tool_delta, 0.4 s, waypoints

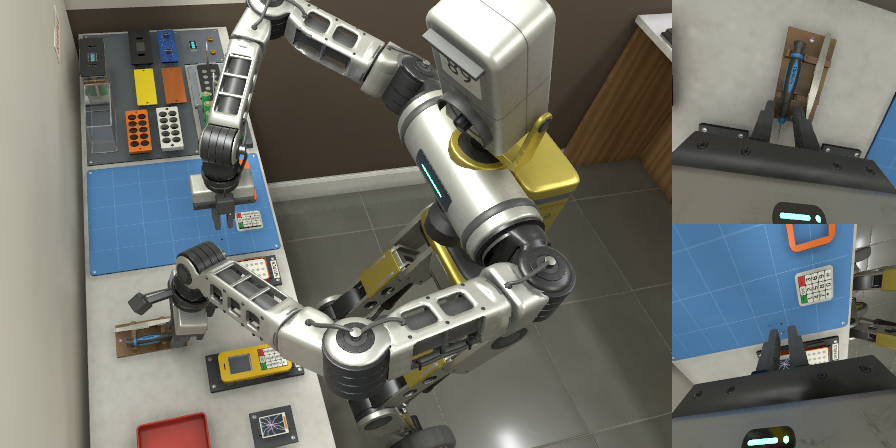R -103 945 724, 1 100 0, 97 0 26, 13. L -161 984 499, -25 97 -6, -26 0 97, 26. Base. Camera 1006, 10 78 61, 99 -12 0

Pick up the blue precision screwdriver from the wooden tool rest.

R500500500500500500500 L500500502500500501474 B500500500
